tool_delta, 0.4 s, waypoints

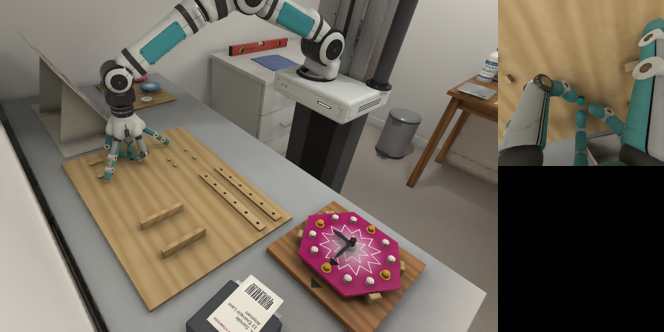R -312 560 748, 0 100 0, -85 0 52, 24, tips 0 -21 132, 113 -37 129, 12 16 132, -12 16 132, -112 -36 130. Base. Camera 1378, 5 60 80, 100 -8 0

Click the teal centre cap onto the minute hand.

R500500507500500500501t500500500i499500501m500501500r500500500l500500500 B500500500
